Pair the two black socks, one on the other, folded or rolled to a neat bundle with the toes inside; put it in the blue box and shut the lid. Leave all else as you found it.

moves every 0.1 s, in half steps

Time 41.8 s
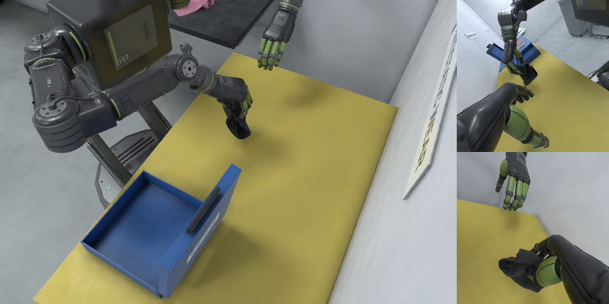C553 R509697433517599503596483520009t517534624i526558626m504558625r487554622l472553609e419651377 L535694484496600493549509587088t515505624i521402625m504402625r488401621l472404606e526665575

hold
Rt503537482m501487494l501499500
Ri496476490
hold
Rr500497499l500499500
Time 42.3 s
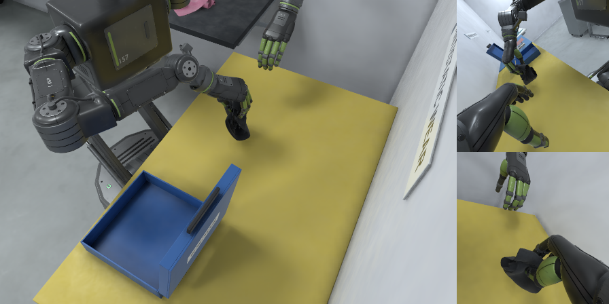C553 R509697433517599503596483521009t516535624i521559626m505557626r487552622l473552609e419651377 L535694484496600493549509587088t515505624i521402625m504402625r488401621l472404606e526665575

Ri498475489m500487494r500496499
Ri499475489
Rt504537481
Rt504538481m501487494l500499500
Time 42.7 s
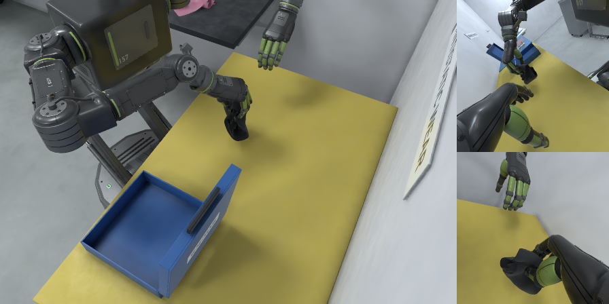C553 R509697433517599503596483521009t516534624i521559627m503557626r486551622l472551609e419651377 L535694484496600493549509587088t515505624i521402625m504402625r488401621l472404606e526665575

Ri498475489
hold
Rm501487494
hold
hold
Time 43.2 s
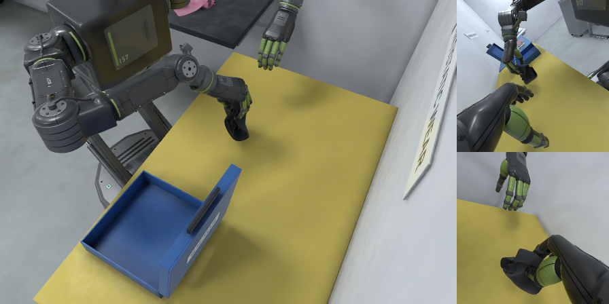C553 R509697433517599503596483521008t516534624i521559627m502556626r487551622l472550609e419651377 L535694484496600493549509587088t515505624i521402625m504402625r488401621l472404606e526665575

Ri498474489r501497499
Rm503487494
hold
Rt504539481m502486494l500499500
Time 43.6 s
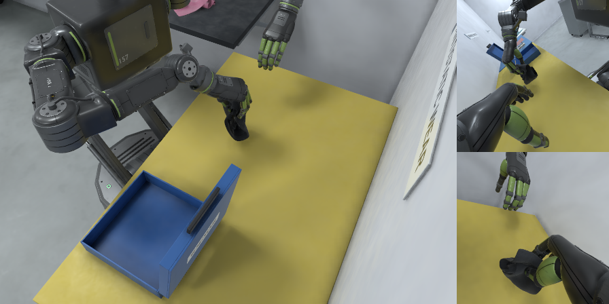C553 R509697433517598503596483521008t517534624i523557627m505556626r487551622l472550609e419651377 L535694484496600493549509587088t515505624i521402625m504402625r488401621l472404606e526665575

hold
hold
Rt504540480r501496499
Ri496474488
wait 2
Rt504541480
Rm502486493
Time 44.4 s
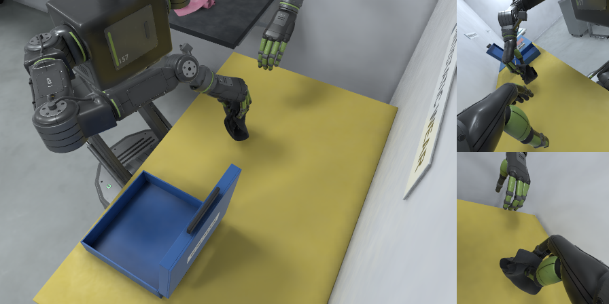C553 R509697433517599503596483521008t516534625i522557627m503556626r487549623l472549609e419651377 L535694484496600493549509587088t515505624i521402625m504402625r488401621l472404606e526665575

R487490484500506500500
R465474451500516500500
R446462424501522499500
R442462417501524499500
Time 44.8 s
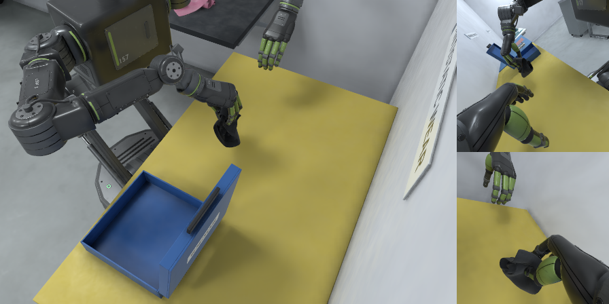C553 R501692421518598502598482508008t516533625i522557627m506556627r487549623l472549609e409649373 L535694484495600493549509587088t515505624i521402625m504402625r488401621l472404606e526665575

R443468415500524500500
R445478414499524501500
R446488412500526500500
R448494408500526500500e422504496
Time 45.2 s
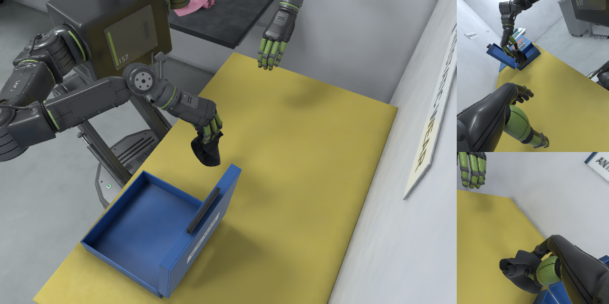C553 R489688402518598498598482490008t515533625i522557627m506556627r487550623l472549609e391650370 L535694484495600492549509587088t515505624i521402625m504402625r488401621l472404606e526665575

R448498408500526500500r501493496
R448502408500526500500
R448502408500526500500
R446502407500526500500
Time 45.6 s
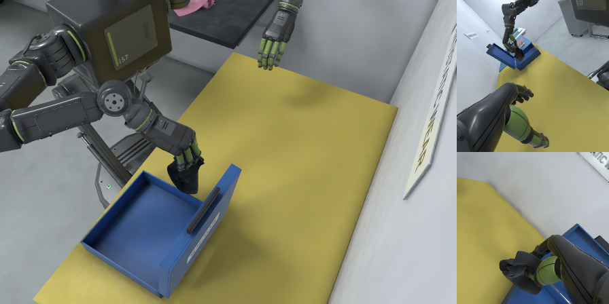C553 R477689382517598495594483471008t514533625i522556627m506556627r487548622l472549609e375653371 L535694484496600493549509587088t515505624i521402625m504402625r488401621l472404606e526665575

R448500408500526500500r502495498
R449500407499528501500
R450504408499528501500t506542479e455506511
R453508411500526500500
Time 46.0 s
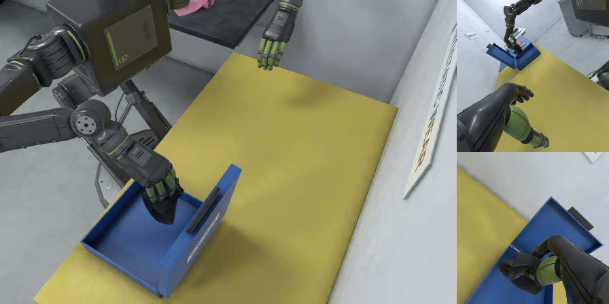C553 R466690361515599492586483452008t513533625i522556627m506556627r487549622l472549609e363656373 L534694484496600493549509587088t515505624i521402625m504402625r488401621l472404606e526665575

R463516424499522499500
R479536442497520497500
R496556462496516496500
R506570480496514496500
